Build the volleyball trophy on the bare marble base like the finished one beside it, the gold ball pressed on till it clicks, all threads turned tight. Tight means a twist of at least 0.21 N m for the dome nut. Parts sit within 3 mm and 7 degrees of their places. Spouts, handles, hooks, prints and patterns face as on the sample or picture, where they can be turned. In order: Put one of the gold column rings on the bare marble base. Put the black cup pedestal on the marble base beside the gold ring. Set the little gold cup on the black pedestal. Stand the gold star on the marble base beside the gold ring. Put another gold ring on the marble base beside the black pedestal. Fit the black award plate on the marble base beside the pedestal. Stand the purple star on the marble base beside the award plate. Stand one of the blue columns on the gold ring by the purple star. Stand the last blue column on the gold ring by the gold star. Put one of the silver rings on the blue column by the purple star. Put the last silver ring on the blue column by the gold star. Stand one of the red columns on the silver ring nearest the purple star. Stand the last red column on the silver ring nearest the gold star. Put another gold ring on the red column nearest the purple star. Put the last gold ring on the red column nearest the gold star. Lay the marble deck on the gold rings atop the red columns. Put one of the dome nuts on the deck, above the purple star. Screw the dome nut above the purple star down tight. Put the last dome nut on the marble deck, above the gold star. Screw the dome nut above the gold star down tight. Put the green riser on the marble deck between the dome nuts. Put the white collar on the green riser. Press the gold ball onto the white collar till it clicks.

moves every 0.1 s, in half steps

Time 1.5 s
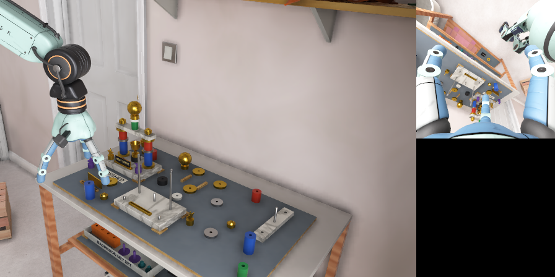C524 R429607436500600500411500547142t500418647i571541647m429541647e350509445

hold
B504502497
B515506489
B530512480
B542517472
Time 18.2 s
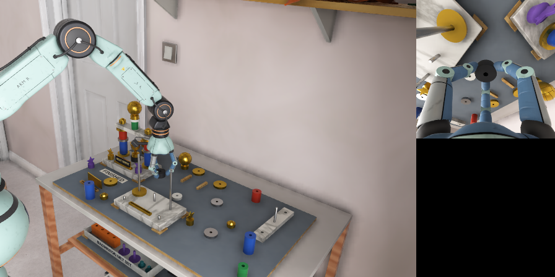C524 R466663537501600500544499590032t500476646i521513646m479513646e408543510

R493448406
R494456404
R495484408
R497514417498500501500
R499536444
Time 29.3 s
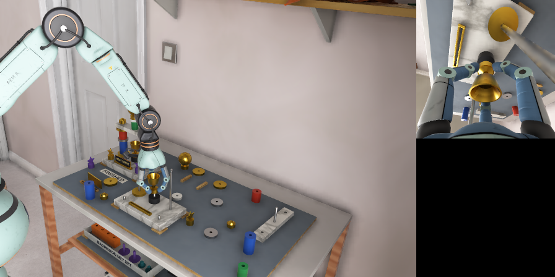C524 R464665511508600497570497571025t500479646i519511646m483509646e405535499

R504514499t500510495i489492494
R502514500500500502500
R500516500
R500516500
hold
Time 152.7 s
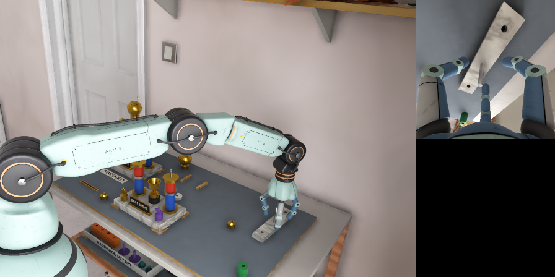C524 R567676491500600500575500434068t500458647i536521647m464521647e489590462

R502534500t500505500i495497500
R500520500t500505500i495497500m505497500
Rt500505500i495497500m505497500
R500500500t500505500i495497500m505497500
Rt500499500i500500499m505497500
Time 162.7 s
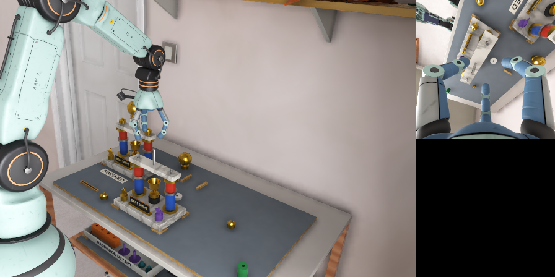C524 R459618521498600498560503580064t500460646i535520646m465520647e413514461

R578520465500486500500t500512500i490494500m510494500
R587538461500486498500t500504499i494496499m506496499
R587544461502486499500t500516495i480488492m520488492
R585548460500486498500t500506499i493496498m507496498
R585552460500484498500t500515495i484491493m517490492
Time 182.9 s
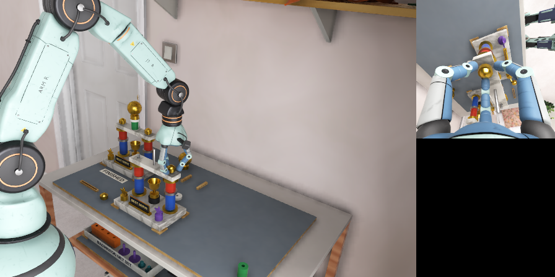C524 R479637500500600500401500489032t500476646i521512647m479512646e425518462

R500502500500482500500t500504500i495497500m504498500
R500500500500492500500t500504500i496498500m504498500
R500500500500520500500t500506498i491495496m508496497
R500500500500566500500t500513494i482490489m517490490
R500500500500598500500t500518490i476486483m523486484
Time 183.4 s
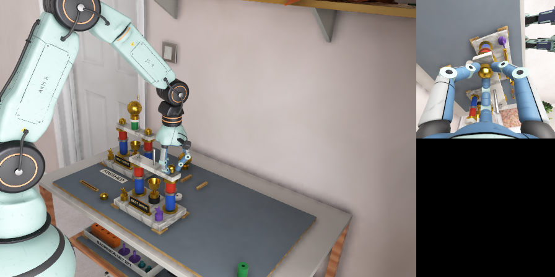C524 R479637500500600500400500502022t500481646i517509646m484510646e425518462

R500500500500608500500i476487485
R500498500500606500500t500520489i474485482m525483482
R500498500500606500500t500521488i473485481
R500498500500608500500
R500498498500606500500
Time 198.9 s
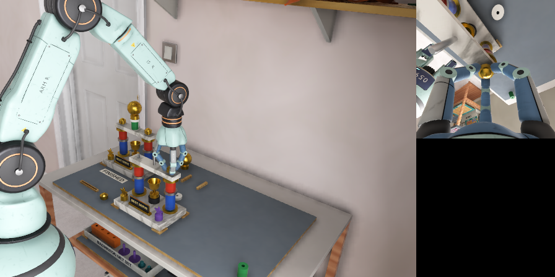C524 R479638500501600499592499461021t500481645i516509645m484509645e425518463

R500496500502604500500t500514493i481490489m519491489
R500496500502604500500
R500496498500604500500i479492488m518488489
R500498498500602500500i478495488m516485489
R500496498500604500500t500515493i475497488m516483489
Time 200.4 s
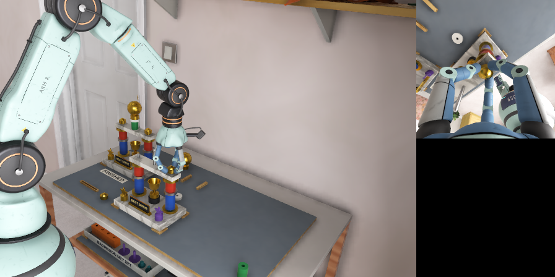C524 R479638500500600500464500407022t500481645i519502645m488516645e425518462

Rt500497500i502502500m497502500
Ri502503500m496501500
hold
Rt500499500
hold
R500500500500498500500
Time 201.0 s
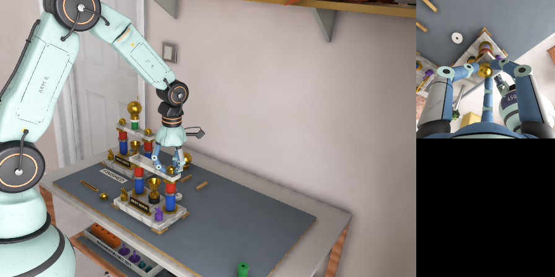C524 R479638500500600500464500407029t500478646i522505645m484517645e425518462

R500500500500492500500
R500500500500486500500t500501500
R500500500500484500500
R500500500500478500500
R500500500498454500500
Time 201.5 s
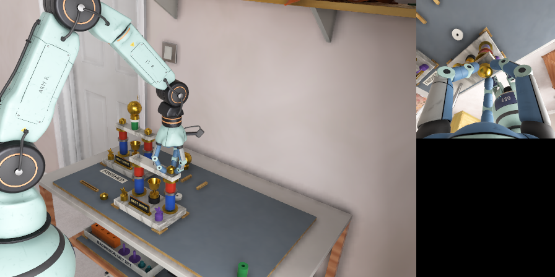C524 R479638500500600500477500403029t500478646i522505645m484517645e425518462

R500500500498428500500
R500500500500416500500
R500500500500414500500t500501499
R500500500500412500500
R500500500500420500500
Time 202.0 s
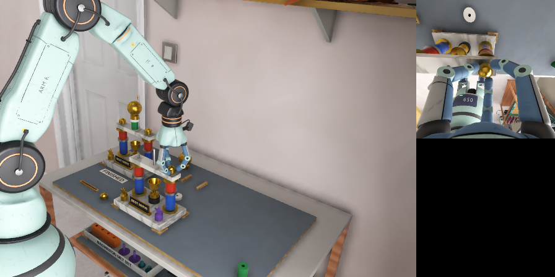C524 R479638500501600500550499414028t500479645i522505645m484517645e425518462

R500500500500450500500
hold
R500500500500498500500
Rt500501502i495504502m499493502
Rm499493501
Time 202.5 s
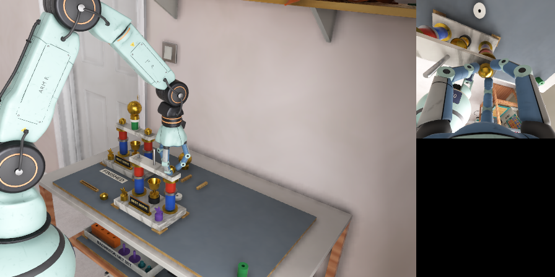C524 R479638500501600500568499427028t500479645i521506646m484515646e425518462

Rt500502501i495503501m501494501
Rt500503498i494499497m504496497
Rt500509495i486493492m512492493
Rt500514493i481489488m518489489
Rt500514493i480489488m518489489
Rt500514493m519489489
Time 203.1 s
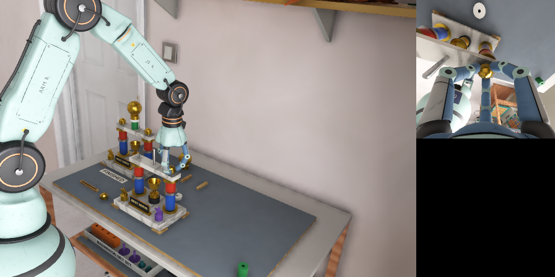C524 R479638500501600500568499427022t500481645i518507645m484510646e425518462

R498498500500506500500
R498498500500544500500t500514493
R498498500500584500500
R500498500500602500500i478492488m516487489
R500498500500598500500t500516492i473494486m516483488
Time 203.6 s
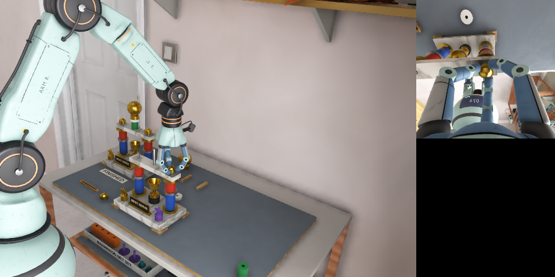C524 R479638500500600499523499403022t500481645i521501645m490515645e425518462

R500498498500564500500t500519491i469496484m516478486
Rt500521489i467497482m516473484
R496496499500504500500t500521488i470499483m515471483
Ri471501484m515470483
Rt500516492i477497488m514477487
Rt500506498i492499497m505493497
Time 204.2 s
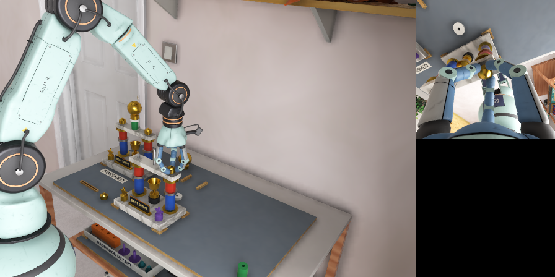C524 R479638500500600500495500400021t500482645i517498644m491517644e425518463

Rt500499500i501500500m499500500
Rt500497500i502502500m497501500
Rt500496500i502502500m496501500
hold
Rt500499500i500501499
Rt500501500
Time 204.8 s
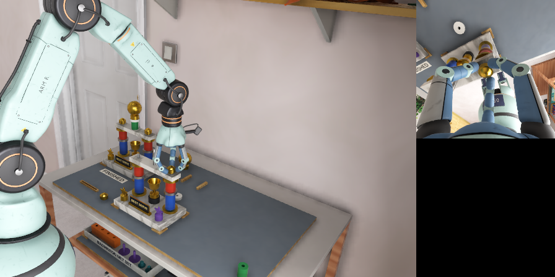C524 R479638500500600500495500400029t500477646i522500644m487519645e425518462

Ri499501499
R500500498500492500500
R500500498500486500500
R500500498502484500500
R500502500502476500500t500501499
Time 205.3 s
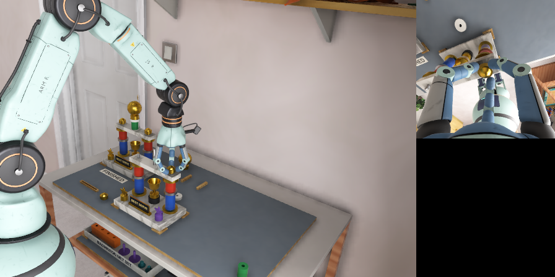C524 R479638500500600500504500400029t500478646i521501644m487520645e425518462

R500500500500444500500
R498500500500412500500
R498500500500396500500
R500500500500390500500i499499500
R500500500500390498500
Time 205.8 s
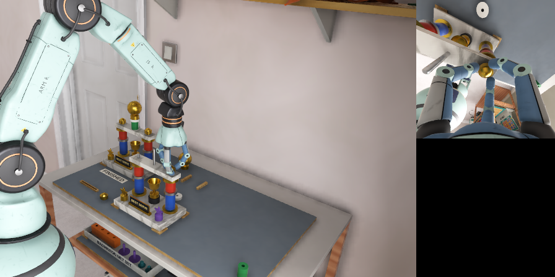C524 R479638500500600500573500432029t500478645i522502644m487520645e425518462

R500500500500398498500
R500500500500436500500i498498500
R500500500500478500500
hold
Rt500501502i497510502m496490502
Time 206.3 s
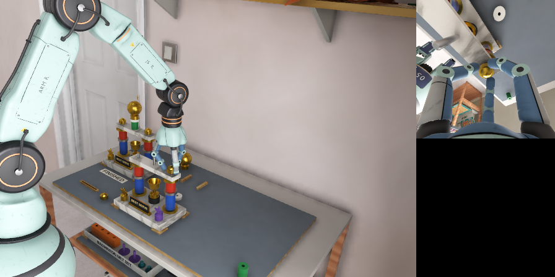C524 R479638500500600500597500475028t500479645i522501645m487519645e425518462

hold
Rt500502501i498509501m498492501
Rt500501499i494502499m501496499
Rt500508496i486494494m511492494
Rt500514493i479488489m518488489
Rt500516492i477486486m521487487
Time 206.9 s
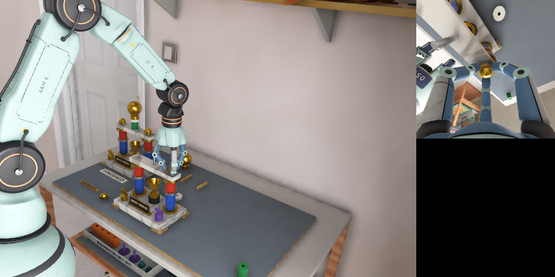C524 R479638500500600500597500475022t500481645i517510646m485510646e425518462

Rt500518491i476485484m523486485
R498498500500506500500t500520489i474484482m525484482
R498498500500538502500t500521488i473483480m526484481
R498498500500570502500
R500498500500586500500i471485481m523481482
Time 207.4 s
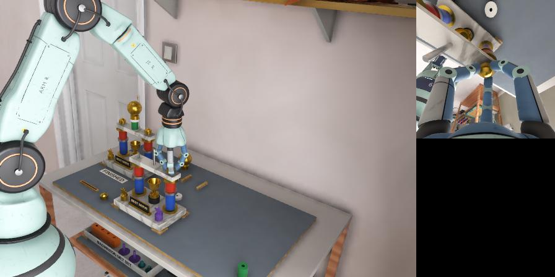C524 R479638499500600500582500443021t500481645i520505646m490514645e425518462

R500498502500592500500t500520489i469488480m520479483
R501498502500590500500i466492480m517477484
R505498503500592500500
R502498500500592500500t500521489i466498482m516475484
R500496498500586500500i468503483m515472483
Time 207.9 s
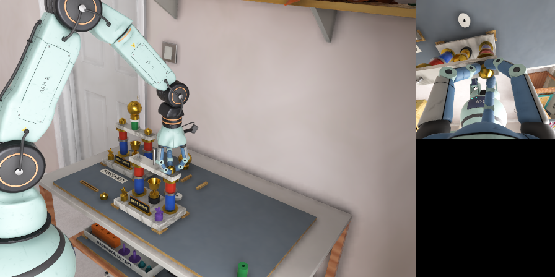C524 R479638500500600500513500401021t500482645i518496644m493517644e425518462

R501496496500556500500t500520489i468506484m512469483
Ri468508485m510467483
Rt501519490i469510486m510466484
Rt501519490i468511486m509465484
Rt501515492i475508490m507472488
R499494498500500498500t500505498i492501497m504491497
R499492498500496498500t500499500i501500500m499501500
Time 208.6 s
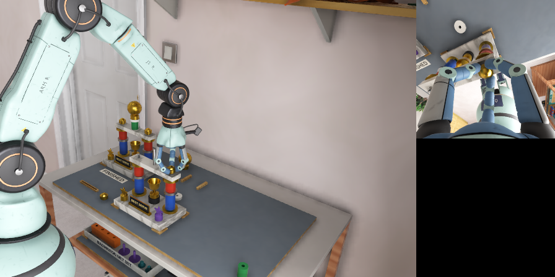C524 R479638500500600500498500400021t500481645i519496644m492516644e425518462

Rt500497500i502502500m497502500
Rt500496500i503503500m495502500
R500498498t500494500i505511501m489500501
Rt500494501i506512502m489497502
Rt500498501i501512502m491496502
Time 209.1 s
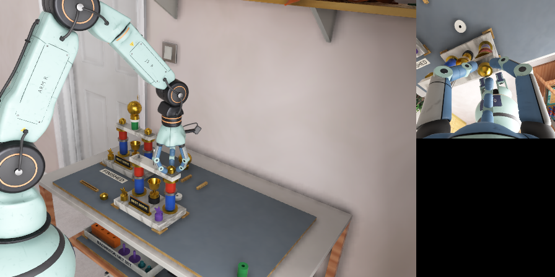C524 R479637500500600501500501400035t500473646i525505645m483517645e425518462

Ri499508501
R500504500m497498501
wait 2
Rm499500500
Rt500499500
hold
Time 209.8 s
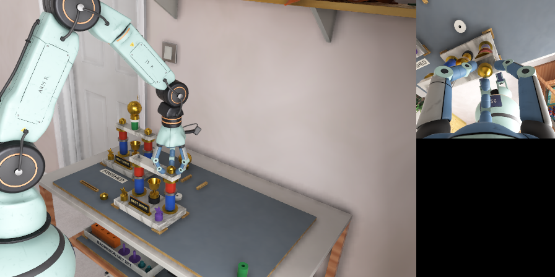C524 R479638500500600501500501400037t500473647i524513646m477514647e425518462

R500490500
R500470500
R489450495500494500500t500499500i501501500m499501500
R472434489500482500500
R447448488498474500500
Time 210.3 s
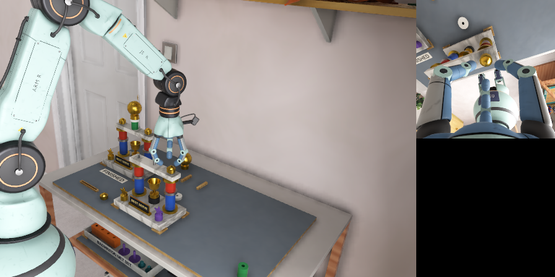C524 R476628499501600501506501400040t500472647i524513646m476514647e418514457

R422480492498468501500m499500500
R410512500500464502500
R409528510500464500500
R408538518500464500500
R408542524500464502500
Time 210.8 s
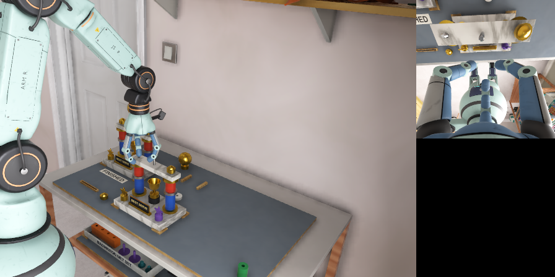C524 R453630500501600500537500407041t500472647i525514646m475514647e407510452

R411546529500464502500
R416548534500464502500
R420550537500464502500
R420556543501464502500
R429562547502466500500
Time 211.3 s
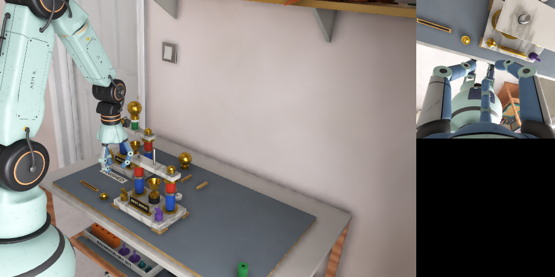C524 R430644509501600499567499426041t500472647i525514646m475514647e408513460

R437572549502468500500
R455580545501470502500
R471590538501472502500
R483582527502478500500
R493566513502484500500
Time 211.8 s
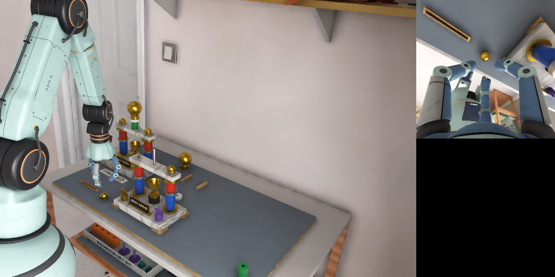C524 R418666520501600500584499446041t500472647i525514646m475514647e411524484

R499540504502492500500
R502516500
R500504500500500500500
hold
hold
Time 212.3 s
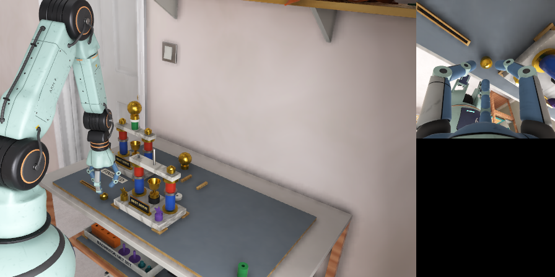C524 R418671520501600500586500450041t500472647i525514646m475514647e412527488

R502518500
R502536499t500505500i496498500m504498500
R500544500
R500540500t500505500i496498500m504498500
R500524498t500505500i496498500m504497500
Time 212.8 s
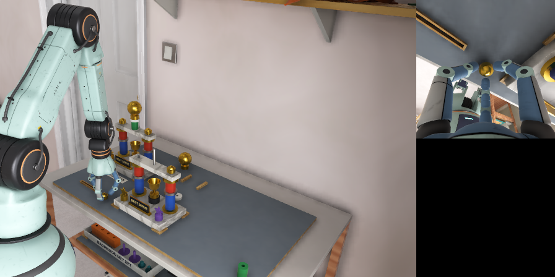C524 R418679520500600500586500450032t500477647i521512646m479512647e414533495

Rt500505500i496498500m504497500
Rt500505500i496498500m504497500
Rt500505500i496498500m505498500
R500496500t500503499i497498499m504498499
R500480500500498500500t500508495i489493494m511494494
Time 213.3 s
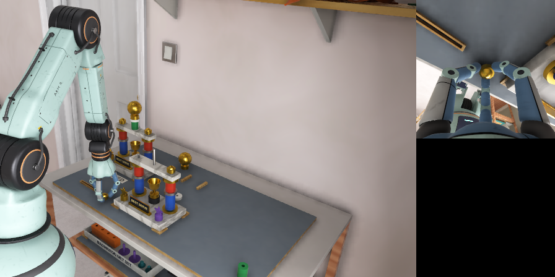C524 R418680520500600500586500450024t500481647i519511647m482510647e414534495

R500456500500494500500t500514492i482489489m518489489
R504428501500484500500t500516492i480488488m520488488
R510406500500476500500i480489489
R522396501500472500500m519490489
R532398503500470500500
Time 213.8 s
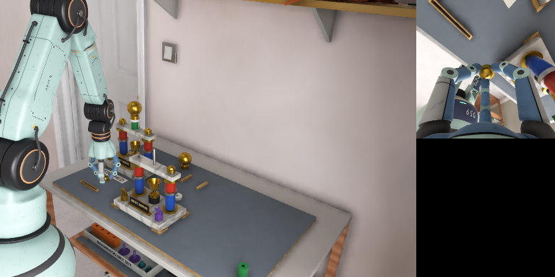C524 R420662520501600501592500462021t500483646i517510646m483509646e411521479

R546402505498468500500
R556410505498466500500
R566414507500464500500
R570422508500464500500
R574436507498464500500
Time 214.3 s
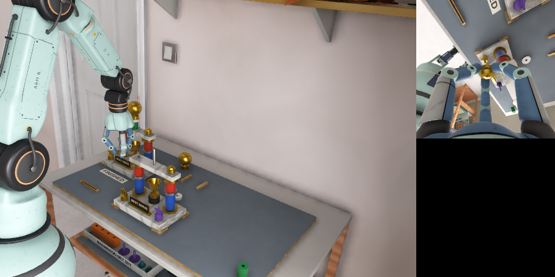C524 R437635522500600501600500496021t500483646i517510646m483509646e409514463

R574458507498466500500
R556492507498474500500
R532522503500482498500
R512522501t500514493i481488489m520491488
R502508500
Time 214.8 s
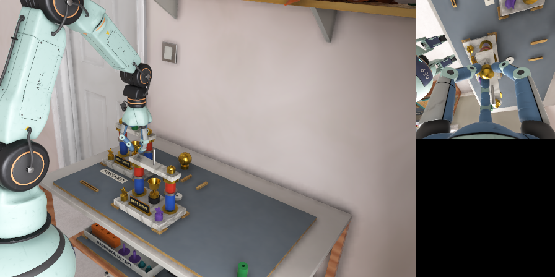C524 R449633523500600500599500517021t500483646i517510646m483509646e413515465

hold
Rt500510496i486492493m514494493
hold
R500506500
R500514500
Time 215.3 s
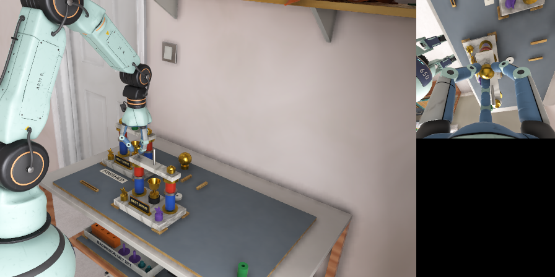C524 R449633523501600500599499517022t500482646i518510646m484510646e413515465

R500516500
R500514500
R500512500
R500512500
R500508500
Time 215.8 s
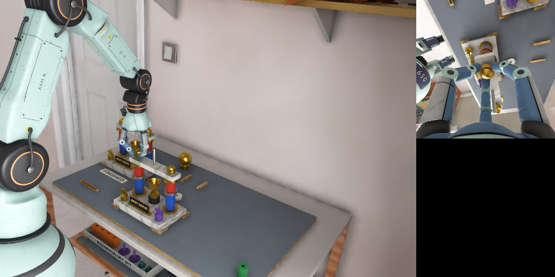C524 R449637523501600500599499517022t500482646i518510646m484510646e415516467

Rt500511495i485492492m515492492
Rt500512494i483491491m517491491
Rt500514493i481489489m518490490
R500502500498506500500t500517491i477487486m523487486
R500502500500546502500t500521488i472484481m527484481
R500502500500586502500t500522488i471484480m528484481
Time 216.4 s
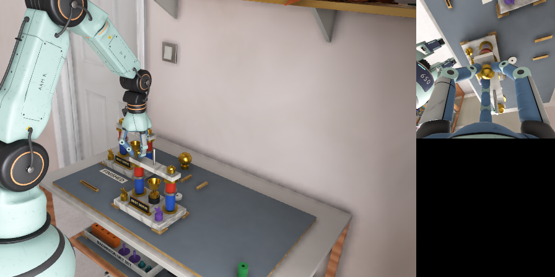C524 R449637523500600500600500503021t500483646i518509646m484510646e415517468

R500502500500606500500
R500502500500610500500i470485480
R500502498500608500500
R500502498500610500500
R499502498500610500500
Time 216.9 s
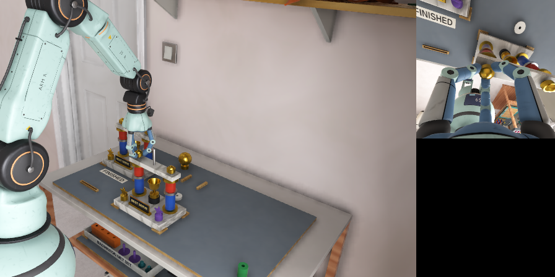C524 R449637523501600500564500423020t500483646i518509646m485509645e415517468

R499502496500610502500
R499502496500610502500
R499502496500602500500
R499502496500562500500
hold
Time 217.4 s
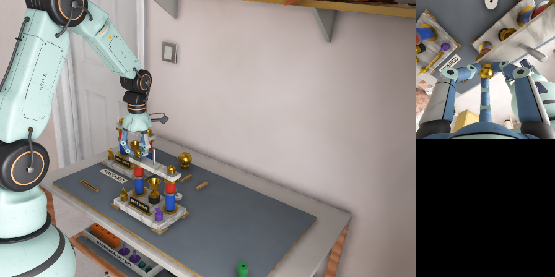C524 R449638524501600501470501405020t500482646i518509646m485508645e415517468

R497502495498504501500
Rt501523487m527487482
hold
R497502495500498500500t500518491i476489486m521490488
R499502496500492500500t500506497i491496496m508496496
